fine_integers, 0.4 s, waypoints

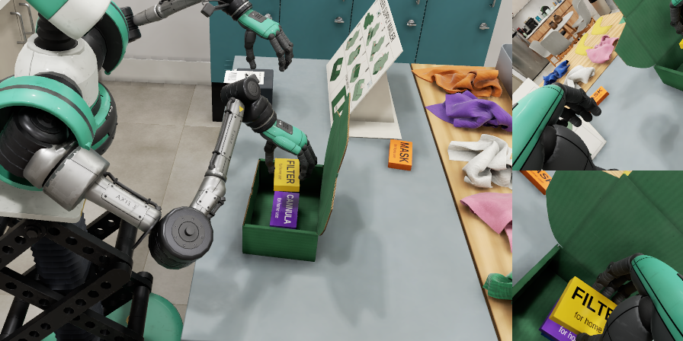R 500 3 927, 0 1 -100, 100 -6 0, 50, tips 15 12 124, 21 77 125, 4 77 125, -13 77 121, -27 74 109. L 465 308 1025, 18 -11 -98, -85 48 -21, 69, tips 15 -5 125, 21 -89 125, 4 -89 126, -13 -89 122, -27 -91 108. Base. Camera 381 -1065 1719, 4 80 -60, 100 -3 2
49959,336,92704,-22908,-21477,-126,5039,1526,1177,12420,2110,7697,12533,372,7735,12530,-1288,7704,12150,-2740,7405,10910,46468,30765,102506,-15195,26201,-2831,6912,1499,-466,12450,2082,-8853,12542,428,-8904,12574,-1268,-8943,12169,-2721,-9129,10844,0,0,0

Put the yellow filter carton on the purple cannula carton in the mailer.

49997,709,92685,-22926,-21491,-92,3598,1543,2756,12221,2035,6813,12419,404,7266,12445,-1260,7395,12104,-2746,7388,10911,46518,31148,102331,-15214,26211,-2875,6920,1471,-478,12454,2079,-8850,12539,431,-8922,12576,-1266,-8961,12169,-2718,-9146,10877,343,3100,-1130
